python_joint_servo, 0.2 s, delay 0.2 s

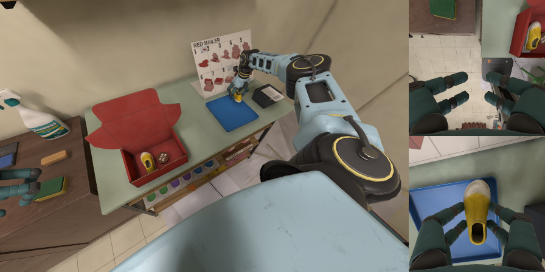R joints 88 54 -114 45 -71 63 -92, 566 -508 67, 14 -4 -99, -19 -98 1, 36, tips 19 -26 130, 19 26 131, -19 25 131, -19 -24 131. L joints 136 73 -120 128 -72 95 -39, 367 303 245, 0 0 -100, -1 -100 0, 25, tips 19 20 110, 19 -20 109, -19 -20 109, -19 20 109. Torso joints 703. Base. Head -32 56. Camera 119 -1 580, 47 -31 -82, -53 -85 3
right.servo_j([1.542, 0.949, -1.993, 0.791, -1.236, 1.104, -1.597])
right.gripper.move(0.036)
right.move_thumb(0.019, -0.026, 0.130)
right.move_index(0.019, 0.026, 0.131)
right.move_middle(-0.019, 0.025, 0.131)
right.move_ring(-0.019, -0.024, 0.131)
left.servo_j([2.380, 1.273, -2.101, 2.229, -1.262, 1.658, -0.673])
left.gripper.move(0.025)
left.move_thumb(0.019, 0.020, 0.110)
left.move_index(0.019, -0.020, 0.109)
left.move_middle(-0.019, -0.020, 0.109)
left.move_ring(-0.019, 0.020, 0.109)
torso.move(0.703)
base.move(0.000, 0.000, 0.000)
head.move(-0.553, 0.979)

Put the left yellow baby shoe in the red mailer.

right.servo_j([1.727, 1.079, -2.013, 1.056, -1.343, 1.203, -1.456])
right.gripper.move(0.021)
right.move_thumb(0.019, -0.010, 0.125)
right.move_index(0.019, 0.002, 0.122)
right.move_middle(-0.019, 0.002, 0.121)
right.move_ring(-0.019, -0.002, 0.122)
left.servo_j([2.381, 1.275, -2.101, 2.231, -1.263, 1.658, -0.672])
